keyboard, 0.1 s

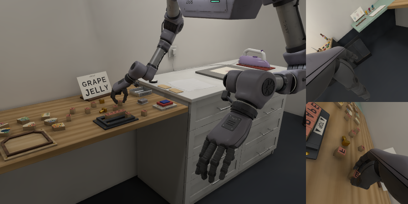R -184 515 1402, -3 97 26, -99 0 -11, 23, tips 15 26 125, 22 65 126, 5 64 126, -11 40 66, -27 37 60. L 168 377 570, 0 100 0, 79 0 61, 96, tips 15 12 123, 26 -105 124, 5 -106 125, -16 -106 122, -40 -102 103. Base. Camera 544, 0 35 94, 100 -1 0

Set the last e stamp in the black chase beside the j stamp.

R> r6 s1 q1 x16 thumb 0 7 -2 index 0 -2 -1 middle 0 -2 -2 ring 0 0 -1 little 0 0 -2
